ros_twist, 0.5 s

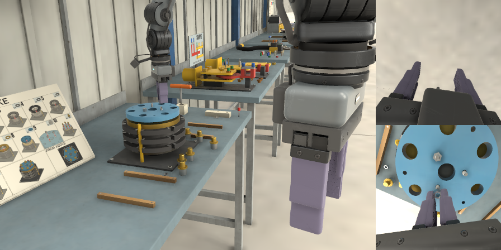R 25 -622 208, 0 0 -100, -53 -85 0, 12. L 600 129 332, 0 0 -100, -100 -9 0, 64. Base. Camera 927 234 523, -73 -60 -32, -63 78 -3

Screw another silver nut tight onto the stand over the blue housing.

right_twist: {linear: {x: -0.001, y: -0.007, z: -0.004}, angular: {x: 0.00, y: 0.00, z: 1.05}}
right_gripper: {position: 0.008}
left_twist: {linear: {x: 0.000, y: 0.000, z: 0.000}, angular: {x: 0.00, y: 0.00, z: 0.00}}
left_gripper: {position: 0.064}
cmd_vel: {linear: {x: 0.000, y: 0.000}, angular: {z: 0.000}}
